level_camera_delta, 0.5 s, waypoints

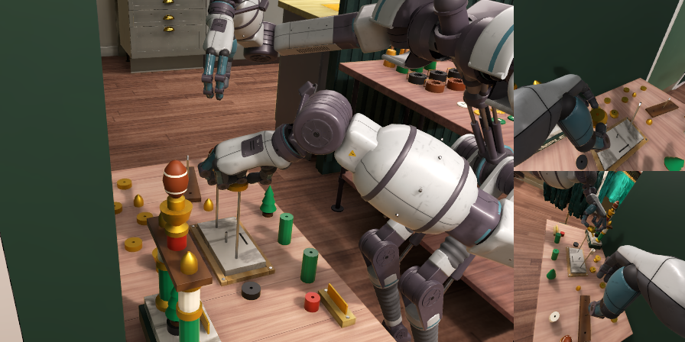R -67 408 1207, 0 100 -1, -19 -1 -98, 60, tips 22 18 153, 30 99 155, 6 98 154. L -13 481 855, -8 86 50, 99 0 16, 23, tips 25 -28 134, 25 -87 135, 9 -56 78. Base. Camera 698, 3 47 88, 100 -6 0

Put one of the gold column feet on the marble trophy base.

R500500500500500500501t500500500i500501500m500500500 L507513519500500500485t500496498i501505498m500500500 B500500500
